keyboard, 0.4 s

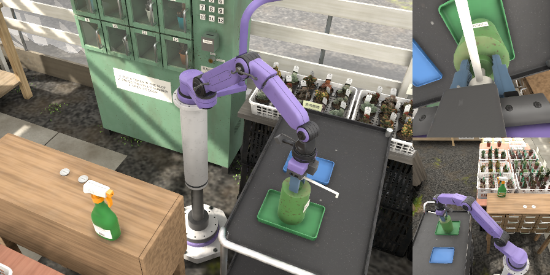R 271 955 829, 0 100 0, -59 0 -81, 35. Camera 1965, -1 67 74, 100 1 0

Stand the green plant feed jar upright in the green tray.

> z26
